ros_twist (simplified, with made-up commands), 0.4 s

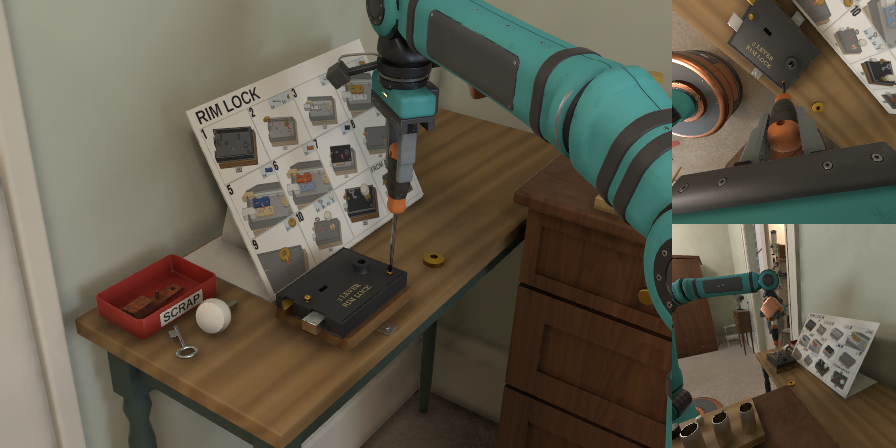R 714 6 220, 0 0 -100, 99 -10 0, 31. Base. Camera -200 497 725, 79 -35 -50, -40 -92 1

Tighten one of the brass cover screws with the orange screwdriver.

twist: {linear: {x: -0.003, y: 0.004, z: 0.000}, angular: {x: -0.01, y: 0.00, z: -0.79}}
gripper: {position: 0.000}
cmd_vel: {linear: {x: 0.000, y: 0.000}, angular: {z: 0.000}}
